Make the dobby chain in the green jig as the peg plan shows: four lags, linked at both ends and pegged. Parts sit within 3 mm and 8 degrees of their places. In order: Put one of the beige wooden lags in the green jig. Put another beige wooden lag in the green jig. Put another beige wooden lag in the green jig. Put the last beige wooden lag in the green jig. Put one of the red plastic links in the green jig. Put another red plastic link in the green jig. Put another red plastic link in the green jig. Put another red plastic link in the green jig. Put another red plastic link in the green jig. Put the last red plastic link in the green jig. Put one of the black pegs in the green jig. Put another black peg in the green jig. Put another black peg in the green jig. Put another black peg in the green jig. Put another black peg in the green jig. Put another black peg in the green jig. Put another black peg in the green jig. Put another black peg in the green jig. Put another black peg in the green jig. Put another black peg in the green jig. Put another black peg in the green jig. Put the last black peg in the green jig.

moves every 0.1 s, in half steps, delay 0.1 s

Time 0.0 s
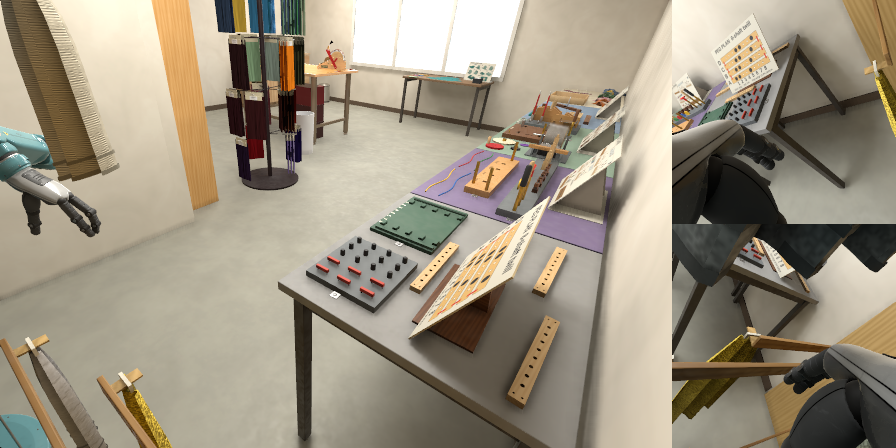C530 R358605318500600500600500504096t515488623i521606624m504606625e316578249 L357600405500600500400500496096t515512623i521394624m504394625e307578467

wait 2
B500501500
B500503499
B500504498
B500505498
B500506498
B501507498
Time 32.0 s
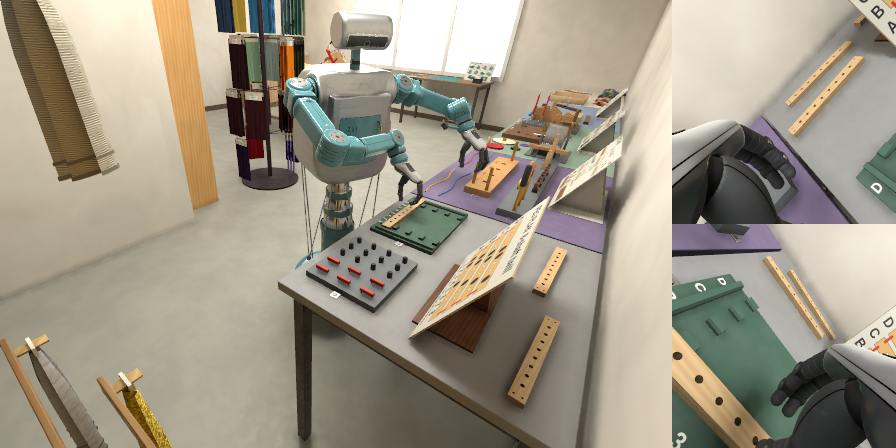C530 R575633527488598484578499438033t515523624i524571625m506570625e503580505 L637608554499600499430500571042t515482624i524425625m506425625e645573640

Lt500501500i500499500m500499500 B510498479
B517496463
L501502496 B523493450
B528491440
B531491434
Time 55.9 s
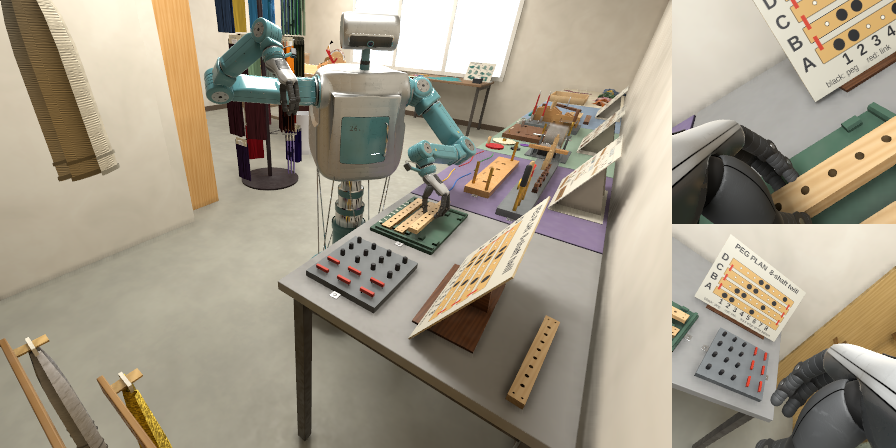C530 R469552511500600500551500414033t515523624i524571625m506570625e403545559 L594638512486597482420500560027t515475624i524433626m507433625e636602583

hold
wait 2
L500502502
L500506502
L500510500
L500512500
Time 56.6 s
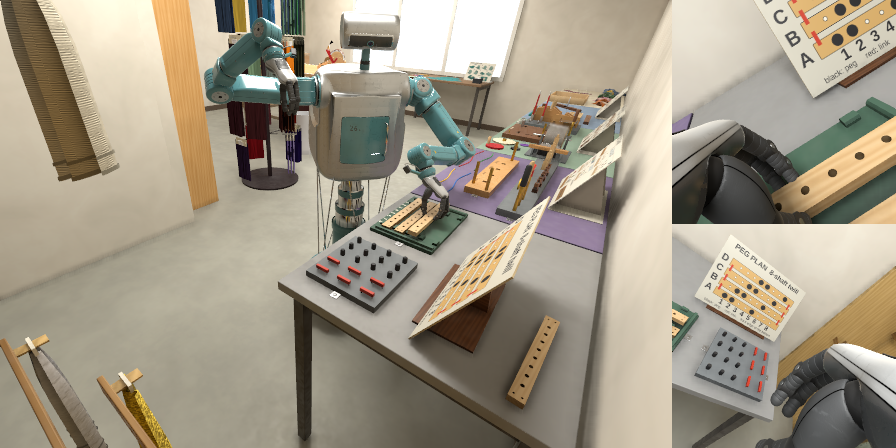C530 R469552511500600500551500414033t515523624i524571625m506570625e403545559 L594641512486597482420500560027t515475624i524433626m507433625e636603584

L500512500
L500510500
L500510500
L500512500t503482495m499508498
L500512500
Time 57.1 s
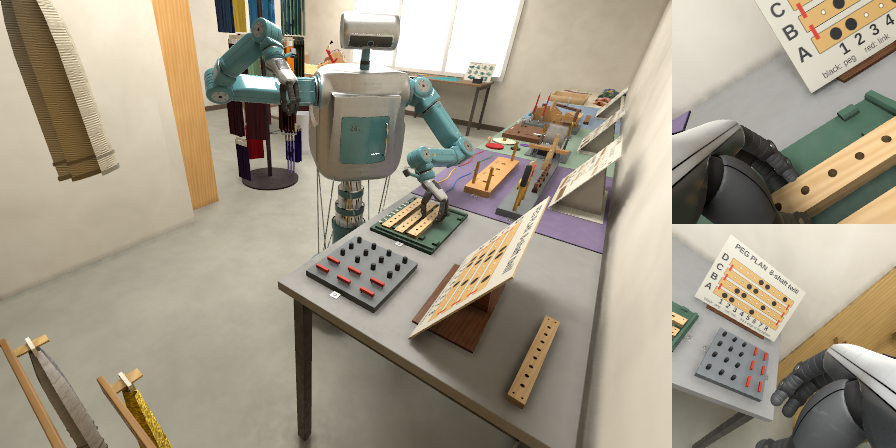C530 R469552511500600500551500414033t515523624i524571625m506570625e403545559 L594644512486597482420500560027t515475624i524433626m507433625e635604585

L500508500
L500504500
hold
L500504502500500498500
hold
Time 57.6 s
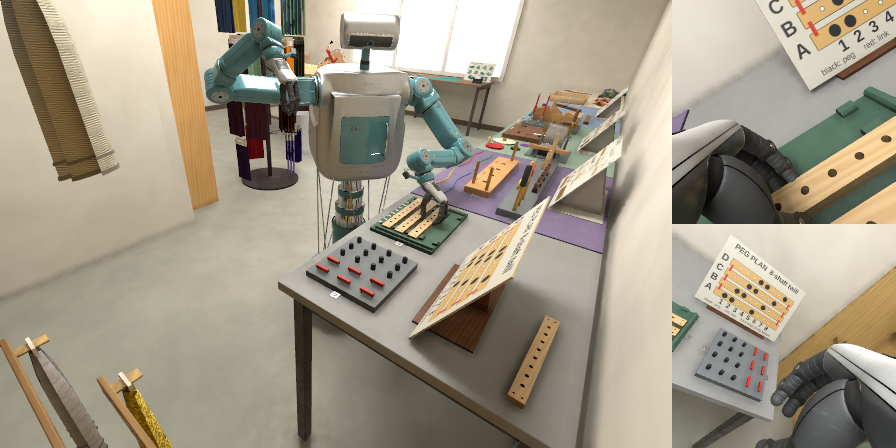C530 R469552511500600500551500414033t515523624i524571625m506570625e403545559 L594645512486597481420500560026t515475624i524433626m506433625e635604585

L500504500500500500500
hold
hold
L500500500
hold
hold
hold
L500500500
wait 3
Lt502486497i499508498m499506498
Lt501494499i500503499m500502499
Lt500501500i500499500m500499500
Lt500501500i500499500
Lt500502500i500498500m500498500
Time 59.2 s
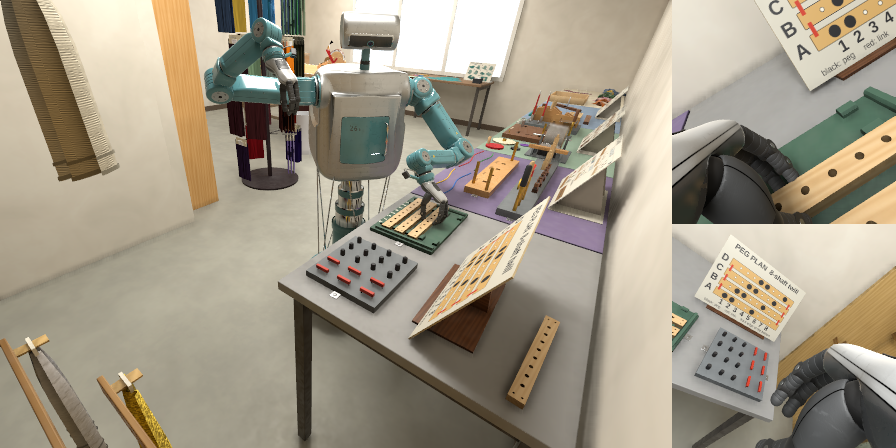C530 R469552511500600500551500414033t515523624i524571625m506570625e403545559 L594645512486597481420500560029t515476625i525432626m506431625e635604585

Lt500502500i500498500m500498500
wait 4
L500496498t500502500
L502480498
L500458498t501500500i500498500
L500434500t500499500i499499500
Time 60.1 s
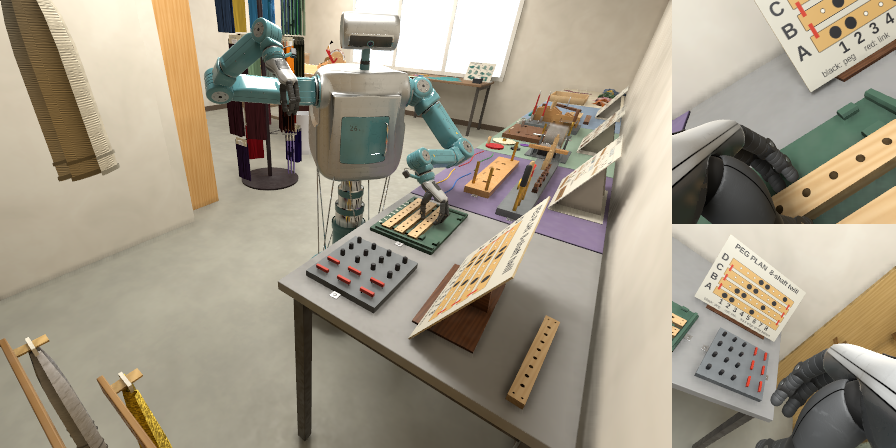C530 R469552511500600500551500414033t515523624i524571625m506570625e403545559 L594643512486597481420500560034t515479624i525430626m506429625e635604585

L500416500t500498500
L500424500e505476472
L500440500e505478474
L500466500
L500488500
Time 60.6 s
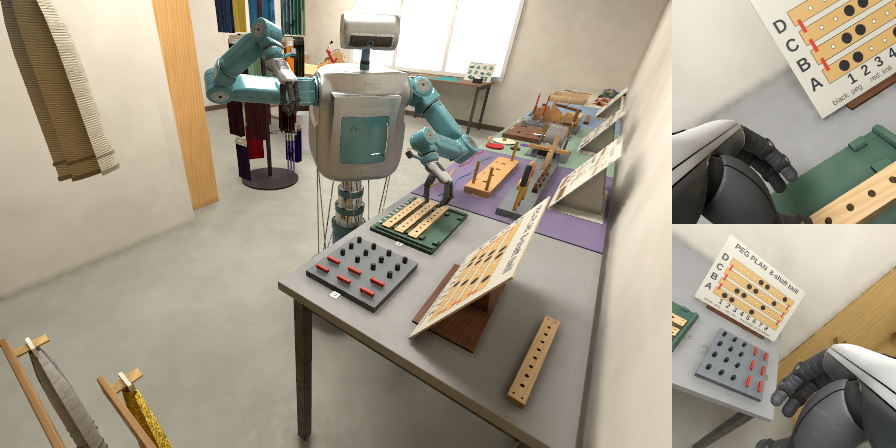C530 R469552511500600500551500414033t515523624i524571625m506570625e403545559 L594625512486597481420500560033t515477624i524429626m506429625e636599579

hold
hold
R500504498 L498504498e487520506
R500518498e502524490 L498518498e460568517
R500534498e505544483 L498534500e437606525
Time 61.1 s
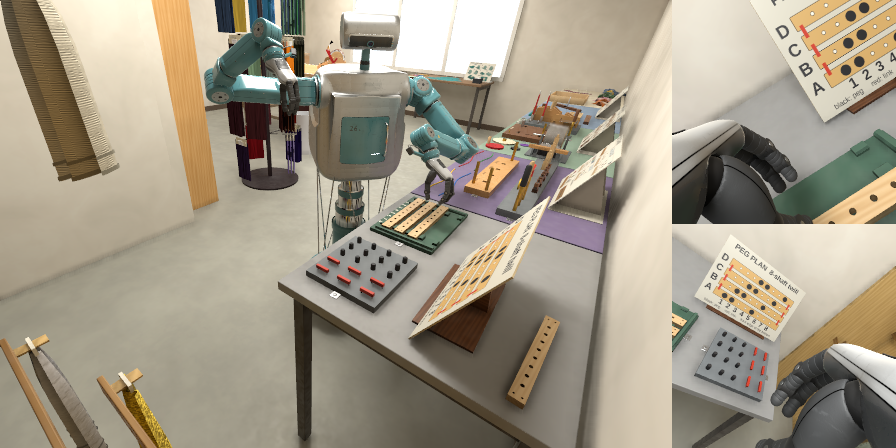C530 R469553511500600500551500414033t515523624i524571625m506570625e403546559 L594624512486597481420500560033t515477624i524429626m506429625e635600579

R500540498e505554481 L500540500e422616527
R498530500e505546483 L500532500500500500500e416600526
Re505530485 Le414572525
L502502502e440536518
Le476510508
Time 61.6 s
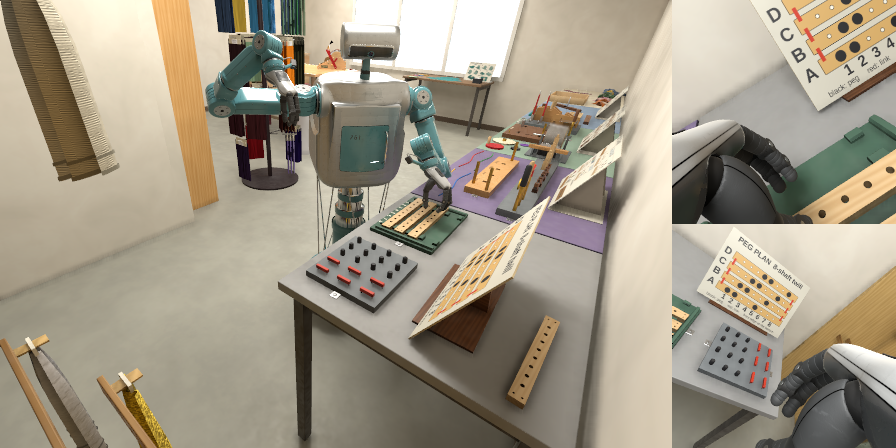C530 R469560511500600500551500414033t515523624i524571625m506570625e404557555 L594631512485597482420499560033t515477624i524429626m506429625e613626586

hold
hold
hold
R500500502 Lt509495500i501492500m500497501
Lt535480495i502474499m500484504
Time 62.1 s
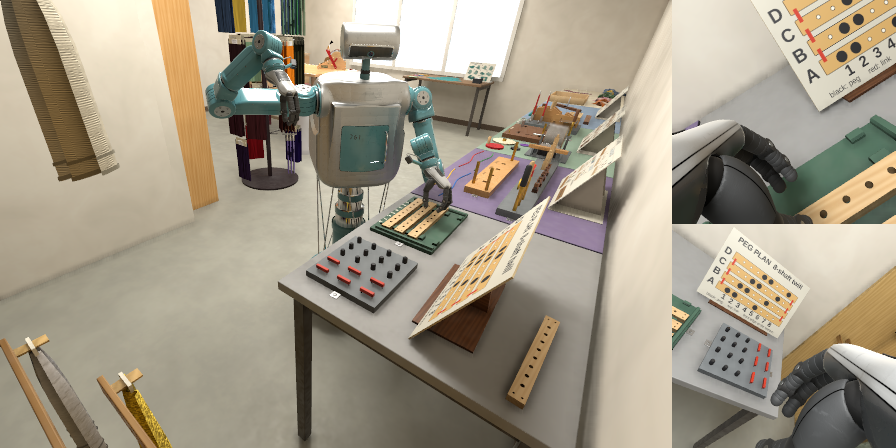C530 R469560511500600500551500414033t515523624i524571625m506570625e404557555 L594631512486597481420500560033t517476625i524427626m506429626e613626587

Lt550460481i503449488m500452499
Lt542444465i502443476m499433485
Lt509438455i501456473m498440475
Lt489454465i500478482m498470482
Lt489479483i500494495m499489491
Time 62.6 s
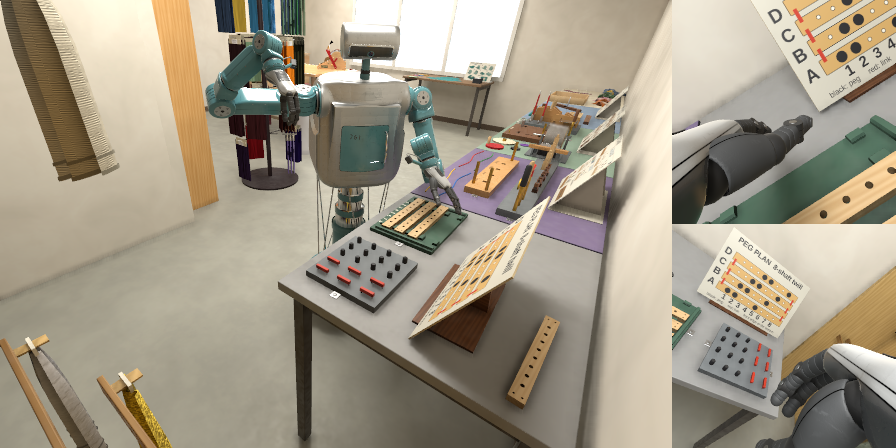C530 R469560511500600500551500414033t515523624i524571625m506570625e404557555 L594631512486597481420500560037t569411584i527362602m505356611e613626586

Lt492494497i500503503m499500500
Lt496506509i501512512m500538519
Lt491513515i502518514m500591506
Lt483519516i502520514m501601461
Lt478517511i502515509m501566441
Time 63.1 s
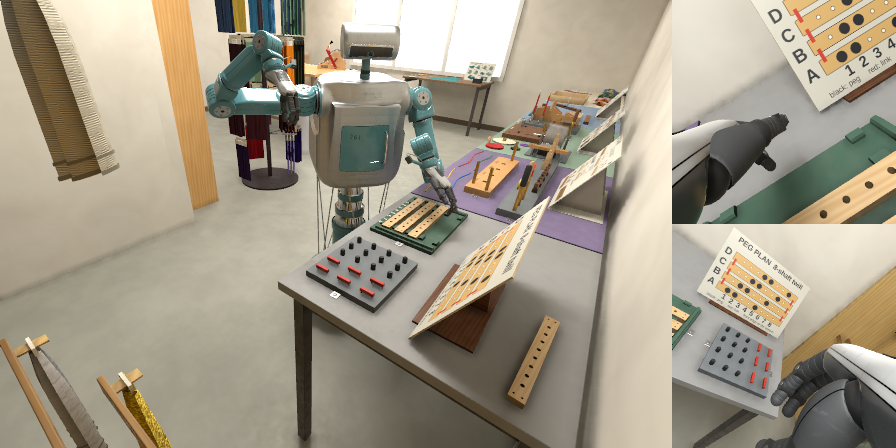C530 R469560511500600500551500414033t515523624i524571625m506570625e404557555 L594631512486597481420500560000t549410590i529377614m505441612e613626586

Lt483510505i501510505m501520456
Lt491503500i500509504
Lt498503501m500500493
Lt500503501m500499495
L507498497500500498500t500503501
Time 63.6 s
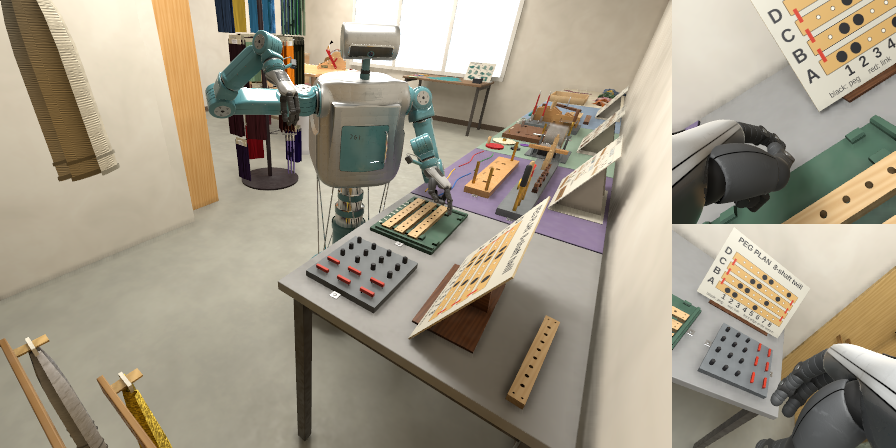C530 R469560511500600500551500414033t515523624i524571625m506570625e404557555 L594631512486597481420500560000t533419594i529389621m506461566e613626586

L516494493501502496500
L535488484503506492500
L553482475506512489500
L571476468507514485500
L580472463507516483500
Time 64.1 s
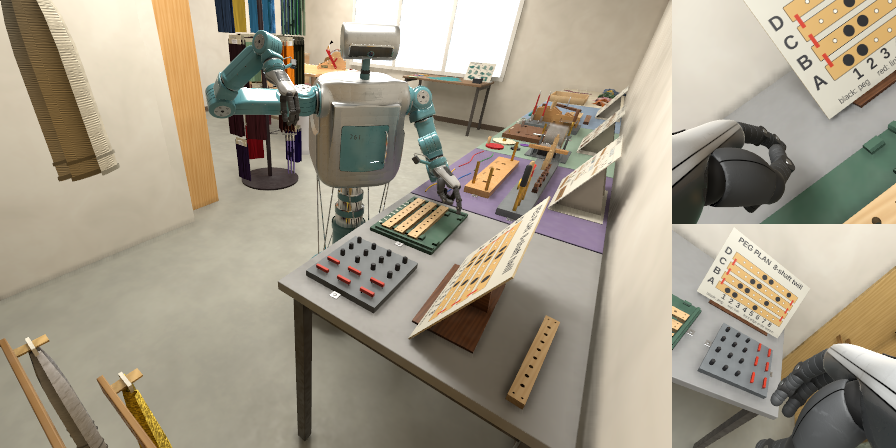C530 R469560511500600500551500414033t515523624i524571625m506570625e404557555 L606628507493599486425504566000t533422595i529390621m506460564e619622583

L584468462509516483500
L586468461509516483500
L580472463507516483500
L568476470505514485500
L551482479504510489500
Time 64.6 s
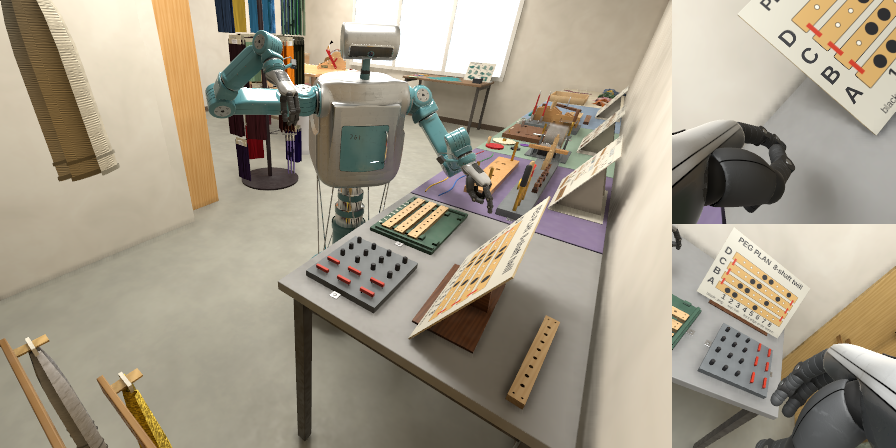C530 R469560511500600500551500414033t515523624i524571625m506570625e404557555 L626621498506600493435509576000t533422594i529390621m506460564e629614578

L531488485503506492500
L516494493
hold
hold
hold
B502500498
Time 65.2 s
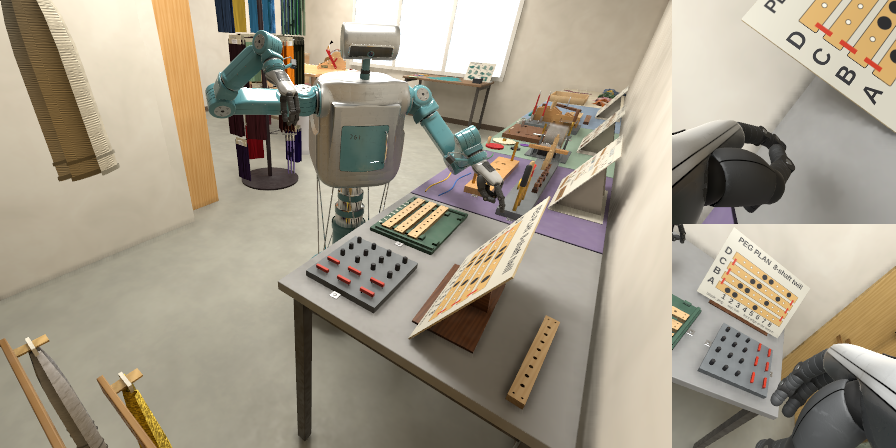C530 R469560511500600500551500414033t515523624i524571625m506570625e404557555 L632618495510599495439510578000t533422594i529390621m506460564e633610576

B508498489
B517496475
B526494460
B535492448
B541490439
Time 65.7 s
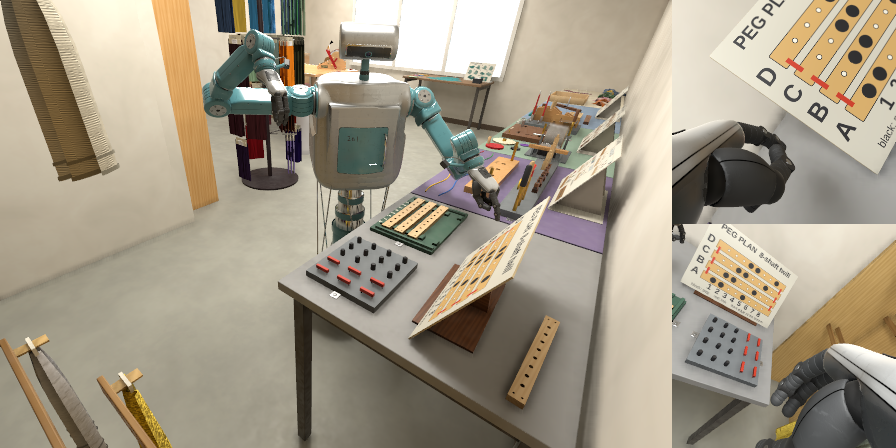C530 R457560507500600500541500409033t515523624i524571625m506570625e398557558 L617618473510599494448510585000t533422594i529390621m506460564e627610554

B545488432
B547488429
B547488429
B544489433
B540490440
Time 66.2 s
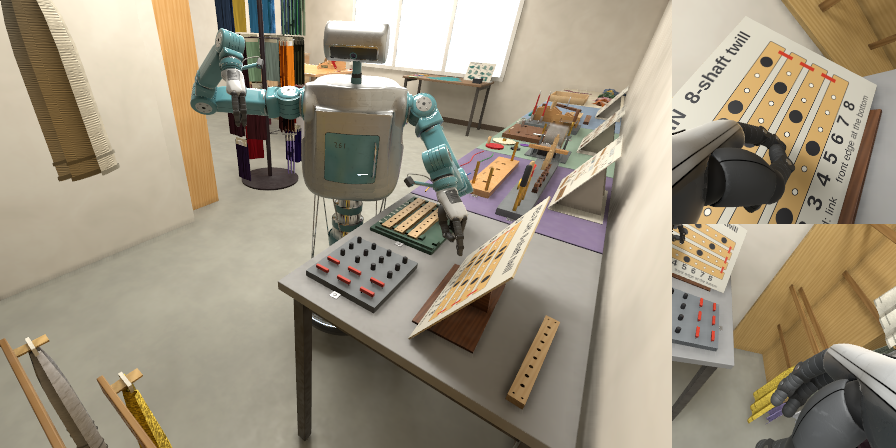C530 R428560503500600500516500401033t515523624i524571625m506570625e385557568 L574619429508599492472510595000t533422594i529390621m506460564e605610504

B533492450
B525494462
B516496476
hold
hold
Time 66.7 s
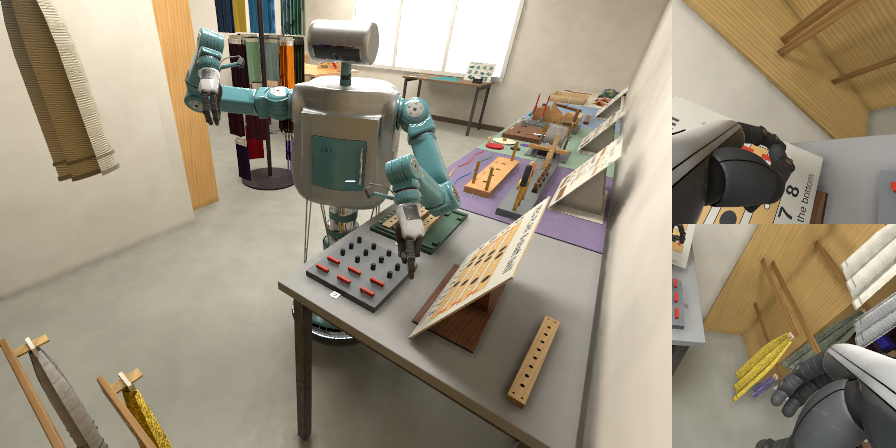C530 R414560504500600500504500400033t515523624i524571625m506570625e379557574 L550619412507599491484510598000t533422594i529390621m506460564e590610482

hold
hold
hold
hold
hold
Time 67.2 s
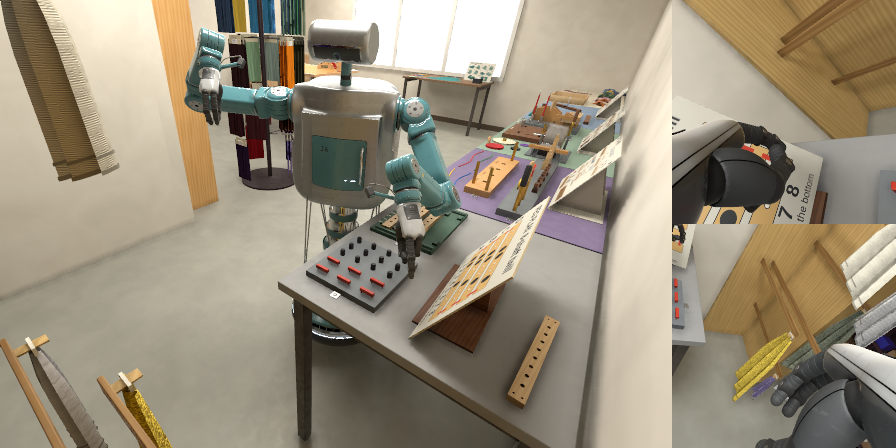C530 R415560504500600500504500400033t515523624i524571625m506570625e380557574 L551618412507599491484510598000t533422594i529390621m506460564e591610483

L511502508500504498500
L523506518498508498500
L546512537497516495500
L566516550497522493500
L582518561497528491500
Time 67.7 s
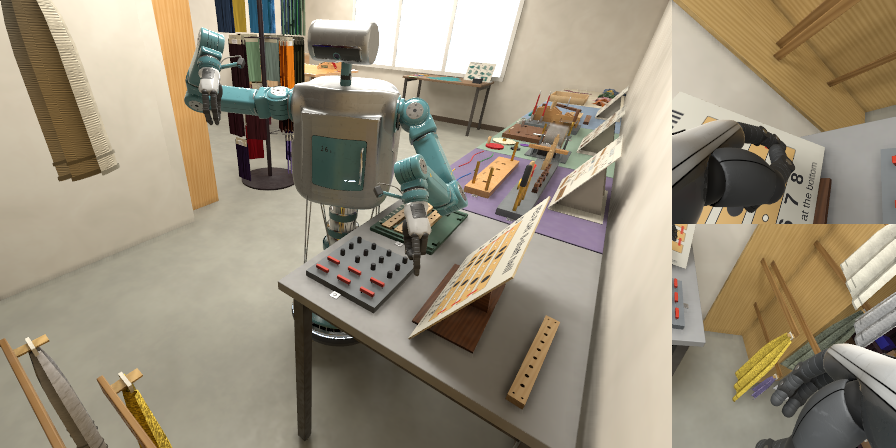C530 R415560504500600500504500400033t515523624i524571625m506570625e380557574 L558620418508599488493512599000t533422594i529390621m506460564e597611487

L588520566498530489500
L587522568498530489500
L584520566498528489500
L580520565498530489500e574468619
L579520567497530491500e534498630
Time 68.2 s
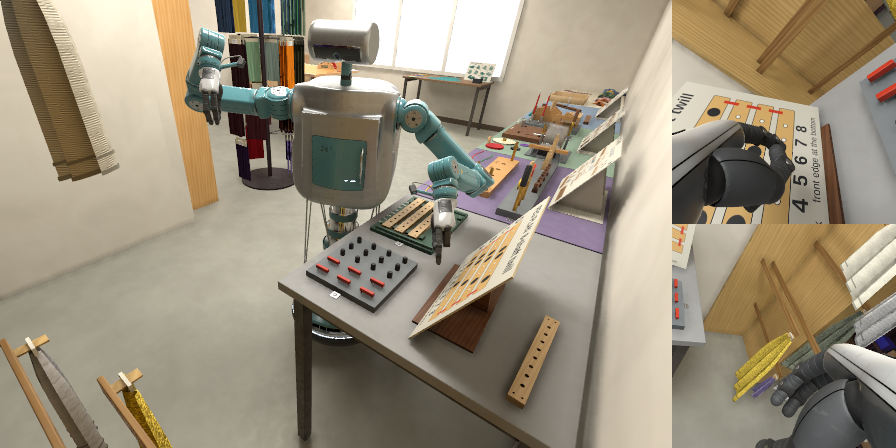C530 R415560505500600500504500400033t515523624i524571625m506570625e380557574 L581625435514597482521515597000t533422594i529390621m506460564e626606513

L587522568498528489500e514504639
L593524569498530487500e512484636
L595524572498530487500
L593524571498530489500
L593522571498530489500
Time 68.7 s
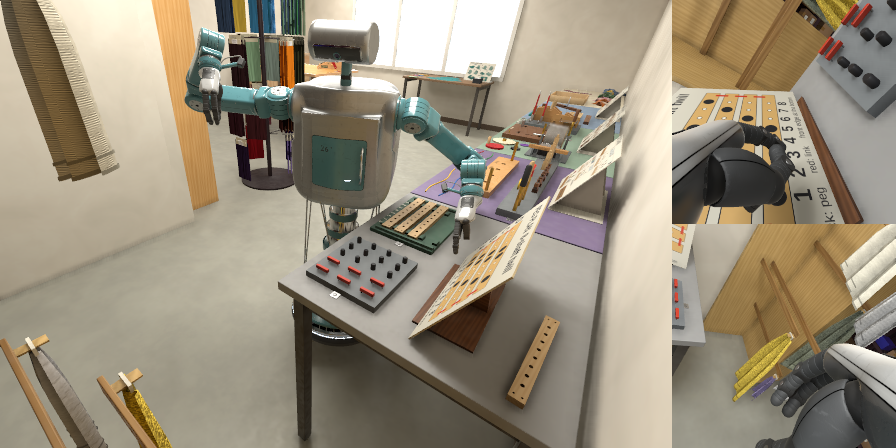C530 R415560505500600500504500400033t515523624i524571625m506570625e380557574 L606631455516595474551514585000t533422594i529390621m506460564e633599554

L593522571496530487500e492452588
L593522571496532487500e475484571
L591520569496532489500e462514552
L589520569496532489500e465520534
L587522570498532489500e480508523
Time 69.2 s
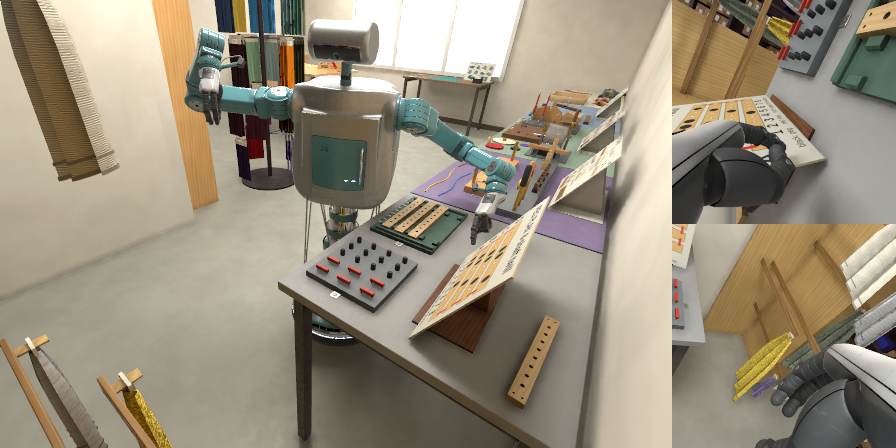C530 R415560504500600500504500400033t515523624i524571625m506570625e380557574 L629636471517593466572511569000t533422595i529390621m506460564e628594571

L580522555498530489500
L568520528496526489500
L550514484494518491500
L531508441490510490500
L516506409487504492500
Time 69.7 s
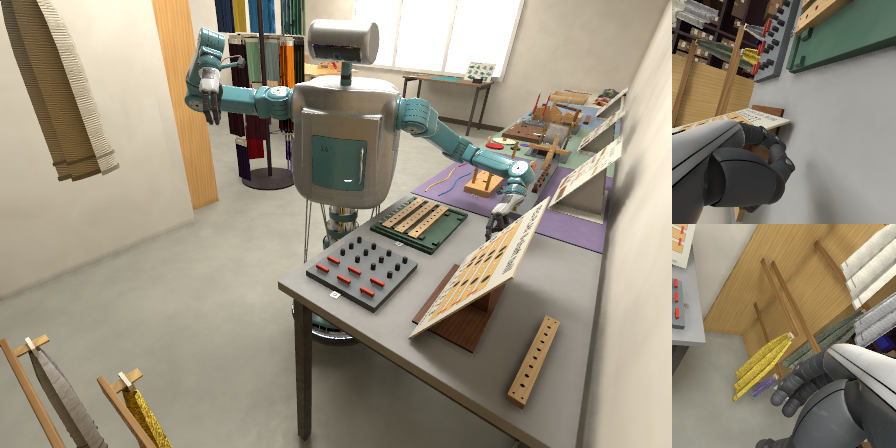C530 R415560505500600500504500400033t515523624i524571625m506570625e380557574 L648640475518588456586507550000t533422595i529390621m506460564e628597567

L507504394487500492500
L504502387487498492500e524508423
L504500387485498491500e520506420
L504500387485498493500e515508415
L504500385485500493500e510506412
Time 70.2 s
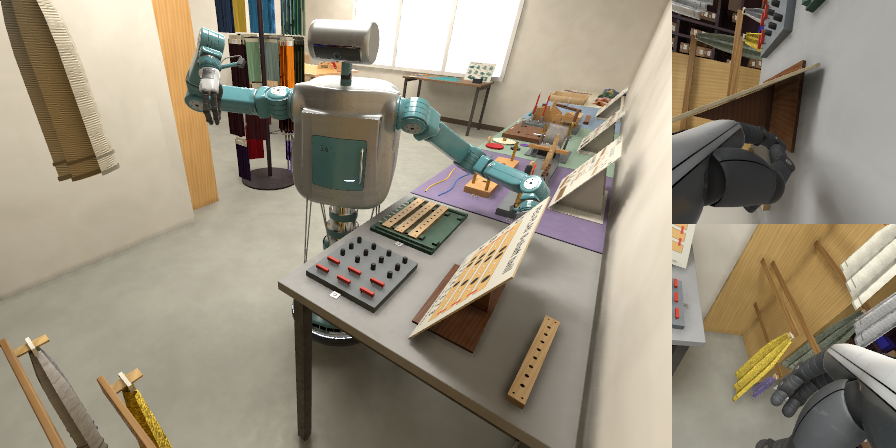C530 R415560505500600500504500400033t515523624i524571625m506570625e380557574 L649641445524581446586508550000t533422595i529390621m506460564e634600546

L504502385485500493500
L504502387485498493500
L504502387483498491500
L502500385483500491500
L501502391485500493500
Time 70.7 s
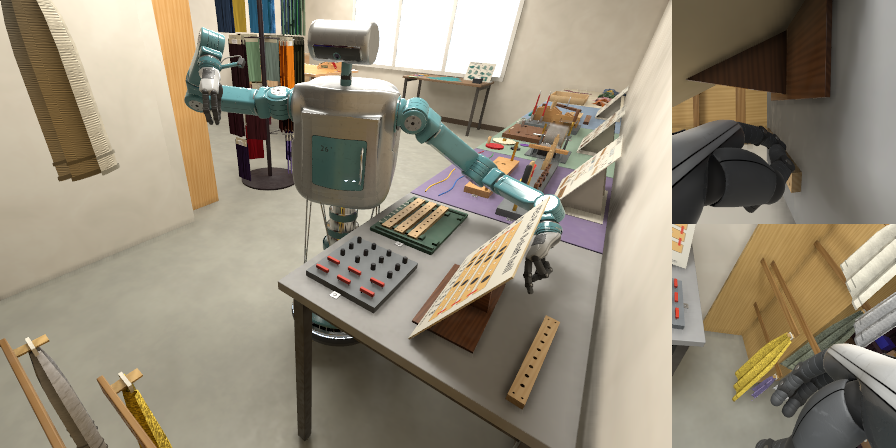C530 R415560505500600500504500400033t515523624i524571625m506570625e380557574 L651641417529571436587509549000t533422595i529390621m506460564e633601525

L504502399487498494500
L500502421491498494500
L497500447492500497500
L497500473
hold
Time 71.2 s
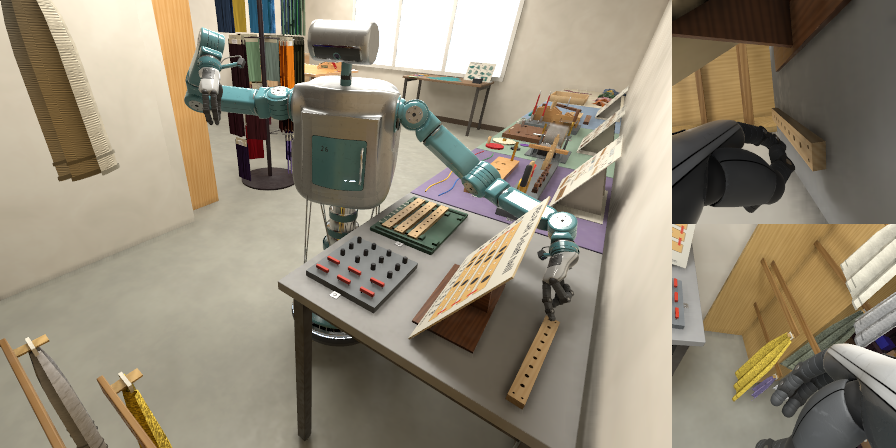C530 R415560504500600500504500400033t515523624i524571625m506570625e380557574 L652641396532564430587510549000t533422595i529390621m506460564e625600501

hold
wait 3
L502500500
hold
L502500500
hold
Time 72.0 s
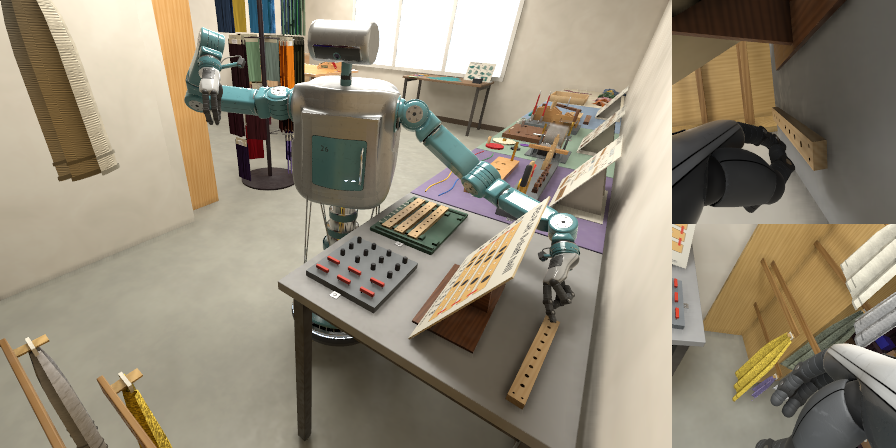C530 R415560505500600500504500400033t515523624i524571625m506570625e380557574 L652641396532564430587510549000t533422595i529390621m506460564e624600500

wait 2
L500502500
L500508500
L498512500
L498512500
L498512500
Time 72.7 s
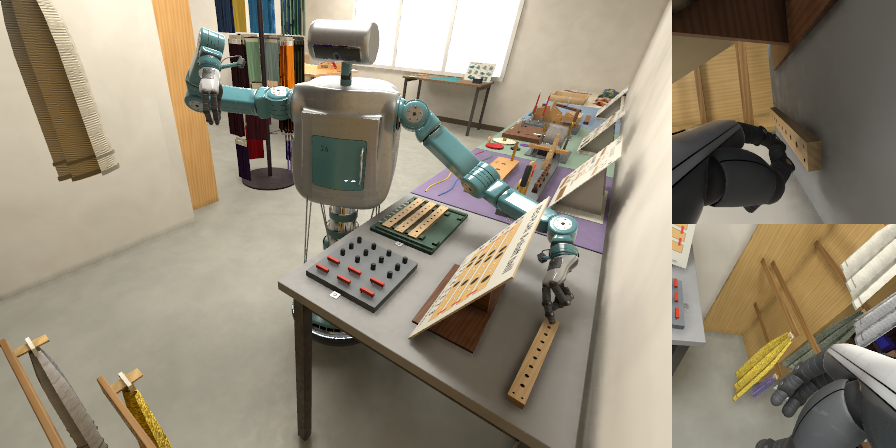C530 R415560505500600500504500400033t515523624i524571625m506570625e380557574 L652643396532564430587510549000t533422595i529390621m506460564e624600499

L500512500
L500510500
L500510500
L498512500
L498512500
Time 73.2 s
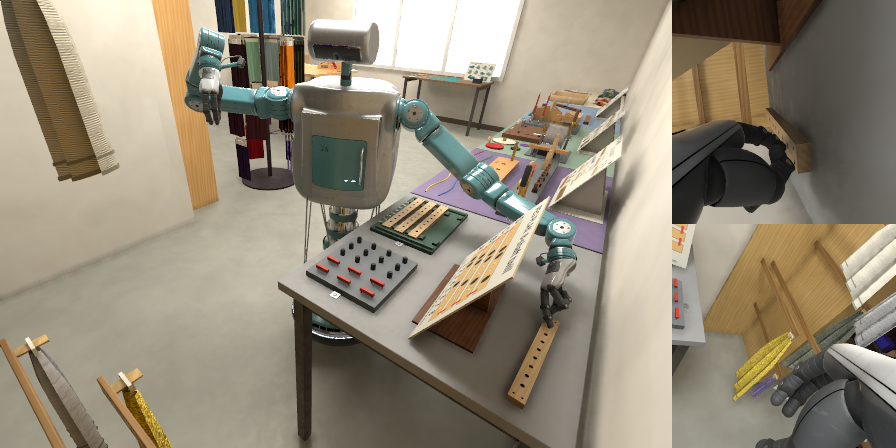C530 R415560505500600500504500400033t515523624i524571625m506570625e380557574 L652645396532564430587510549000t533422595i529390621m506460564e622600498

L500508500
L500500500500500500500
hold
hold
hold
